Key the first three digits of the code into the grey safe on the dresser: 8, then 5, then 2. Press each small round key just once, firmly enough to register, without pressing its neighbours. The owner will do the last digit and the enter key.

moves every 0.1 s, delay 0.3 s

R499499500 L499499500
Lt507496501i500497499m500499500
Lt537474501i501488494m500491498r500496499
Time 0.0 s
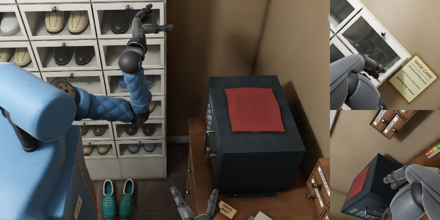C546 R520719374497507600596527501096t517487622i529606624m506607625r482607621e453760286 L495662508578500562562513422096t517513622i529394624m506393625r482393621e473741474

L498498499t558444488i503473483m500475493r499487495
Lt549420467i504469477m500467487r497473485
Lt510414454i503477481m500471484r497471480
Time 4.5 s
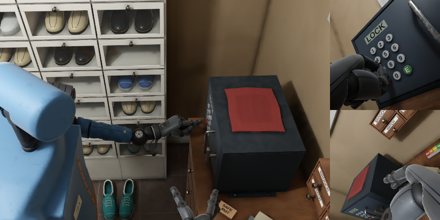C546 R520719374497507600596527501096t517487622i529606624m506607625r482607621e453760286 L527783486581556518450582472000t535423595i529393623m506460565r487462560e400765481

hold
L499497500
hold
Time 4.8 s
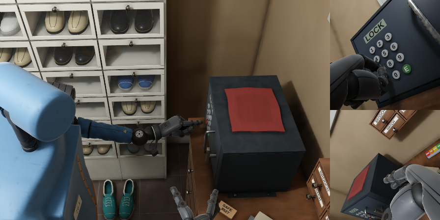C546 R520718374497507600596527501096t517487622i529606624m506607625r482607621e453760286 L527783486581556518450582471000t535423595i529393623m506460565r487462560e400765481

hold
hold
L499498498
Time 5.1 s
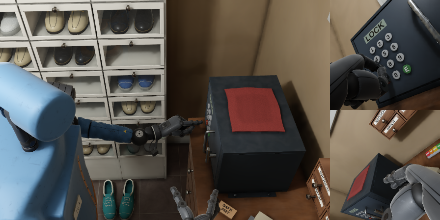C546 R520718374497507600596527501096t517487622i529606624m506607625r482607621e453760286 L527782486581556518450582471000t535423595i529393623m506460565r487462560e400765481

L500497496
L501496495
L501496495e504500502
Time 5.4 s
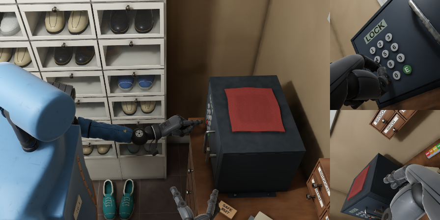C546 R520718374497507600596527501096t517487622i529606624m506607625r482607621e453760286 L527782486581556518450582471000t535423595i529393623m506460565r487462560e400765481

L501496495
L502496495
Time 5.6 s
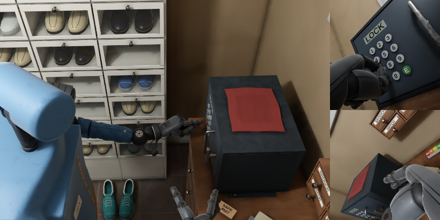C546 R520718374497507600596527501096t517487622i529606624m506607625r482607621e453760286 L527782485581556518450582471000t535423595i529393623m506460565r487462560e400765481

L502496496
L503497497
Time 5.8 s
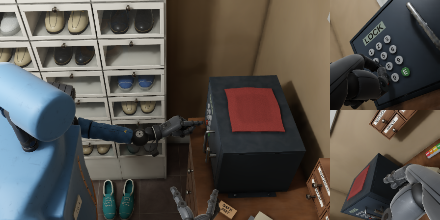C546 R520719374497507600596527501096t517487622i529606624m506607625r482607621e453760286 L528782484581556518450582471000t535423595i529393623m506460565r487462560e401765482

L504498499
L504498500
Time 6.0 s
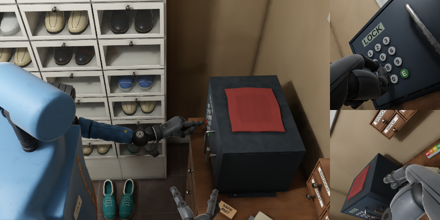C546 R520718374497507600596527501096t517487622i529606624m506607625r482607621e453760286 L528781483581556518450582471000t535423595i529393623m506460565r487462560e401765481

L504498500
L505499500
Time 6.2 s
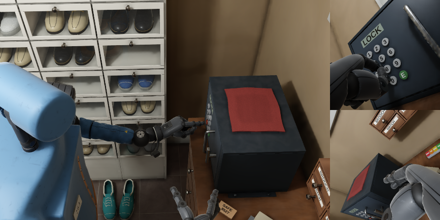C546 R520718374497507600596527501096t517487622i529606624m506607625r482607621e453760286 L529781483581556518450582471000t535423595i529393623m506460565r487462560e402765481

L505499500
L504499499
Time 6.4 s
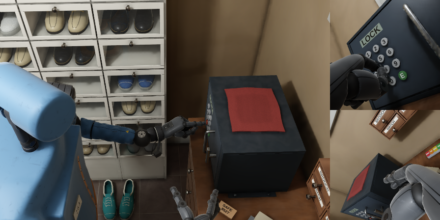C546 R520718374497507600596527501096t517487622i529606624m506607625r482607621e453760286 L530781483581556518450582471000t535423595i529393623m506460565r487462560e403765481

L504498499i500497498
L505499500i500496497
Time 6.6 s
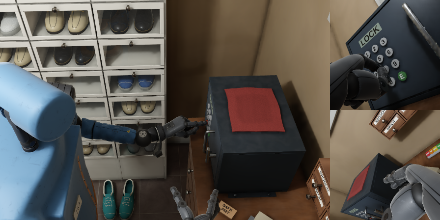C546 R520718374497507600596527501096t517487622i529606624m506607625r482607621e453760286 L532781483581556518450582471000t535423595i529393623m506460565r487462560e404766481

L499499500i501495497
Li501494496
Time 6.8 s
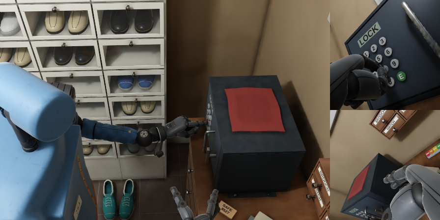C546 R520718374497507600596527501096t517487622i529606624m506607625r482607621e453760286 L532781483581556518450582471000t535423595i529394623m506460565r487462560e405766480

Li501494495
Li501495495
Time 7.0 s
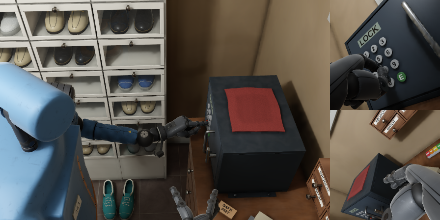C546 R520718374497507600596526501096t517487622i529606624m506607625r482607621e453760286 L533780483582555518451582471000t535423595i529395624m506460565r487462560e405766480

Li501496495
Li500497497
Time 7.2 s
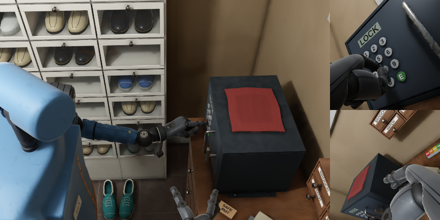C546 R520719374497507600596527501096t517487622i529606624m506607625r482607621e453760286 L532781483581555518450582471000t535423595i529392622m506460565r487462560e405766480

L498498499i500496497
L493497499i500498499
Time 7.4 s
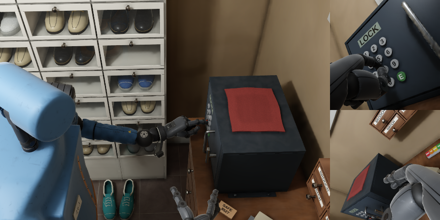C546 R520718374497507600596527501096t517487622i529606624m506607625r482607621e453760286 L532781483581556518450582471000t535423595i529391619m506460565r487462560e405766480

L490494499i500498500
L491488500i500502503
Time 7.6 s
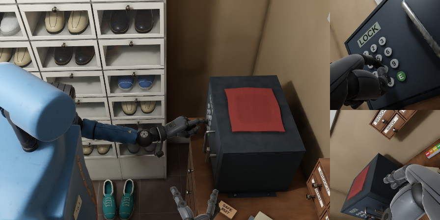C546 R520718374497507600596527501096t517487622i529606624m506607625r482607621e453760286 L532781483581556518450582471000t535423595i530390617m506460565r487462560e405766480

L495483500
L499483500i499505503
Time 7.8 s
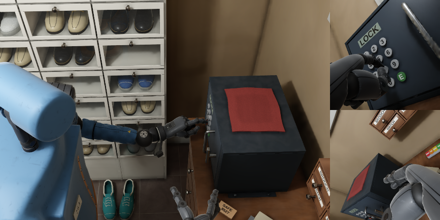C546 R520718374497507600596527501096t517487622i529606624m506607625r482607621e453760286 L530780483581556518450582471000t535423595i530388617m506460565r487462560e403765481

L501486500i500503502
L501491499i500501501
